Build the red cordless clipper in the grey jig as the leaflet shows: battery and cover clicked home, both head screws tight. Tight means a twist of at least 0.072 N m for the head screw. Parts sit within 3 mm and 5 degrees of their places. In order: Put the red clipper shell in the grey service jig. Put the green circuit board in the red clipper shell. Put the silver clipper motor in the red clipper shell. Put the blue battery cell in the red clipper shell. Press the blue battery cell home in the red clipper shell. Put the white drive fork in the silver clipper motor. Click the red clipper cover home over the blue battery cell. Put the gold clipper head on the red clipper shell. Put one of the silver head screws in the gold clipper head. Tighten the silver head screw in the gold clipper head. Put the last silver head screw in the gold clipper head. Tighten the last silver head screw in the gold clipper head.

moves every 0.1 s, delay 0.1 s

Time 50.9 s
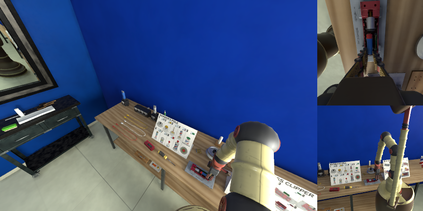C536 R601739340500600500558500581017e579574304

R499501499
R499502499
R499501499
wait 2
R499500499500501500510
R499500499500501500505
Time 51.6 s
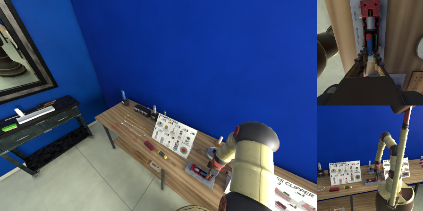C536 R601740340500600500558500581017e579575304

hold
hold
hold
hold
hold
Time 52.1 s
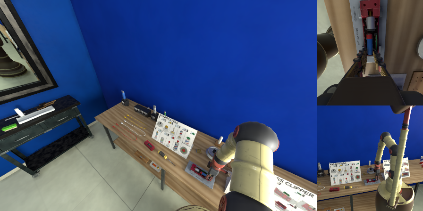C536 R601740340500600500559500581023e579575304

hold
R501494498
R502491498500499500500
R501488498
R499488498500500500478
R496490501
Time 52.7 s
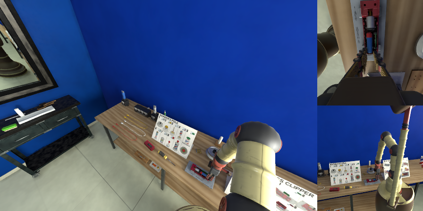C536 R601738339500600500558500581023e579573303

R493493504
R489496507
R487499508
R488501507
R490501505
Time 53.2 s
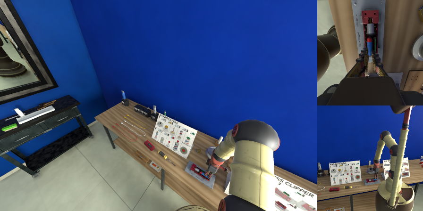C536 R597735342500600500558500581007e575571303

R493501503
R497502501
hold
R499499499
hold
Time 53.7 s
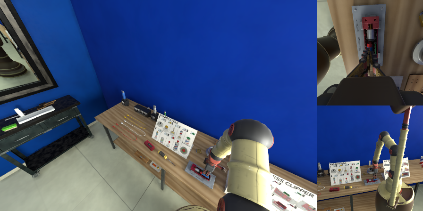C536 R595737344500600500558500581000e574573305

hold
R499502499
R499505499
R500505499
R500504499
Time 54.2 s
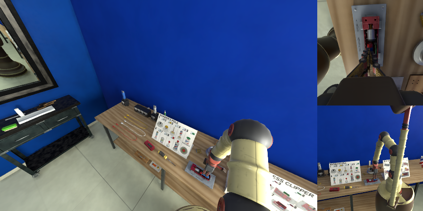C536 R595738344500600500558500581000e575574306

R499504498
R499505498
R499505499
R500504499
hold
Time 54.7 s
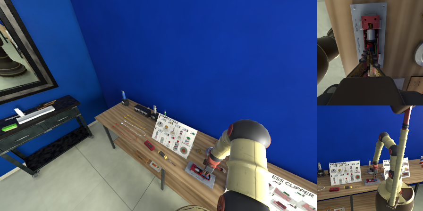C536 R595740345500600500558500581000e576575307

hold
hold
R499491499
R500476499500500499518
R504459502
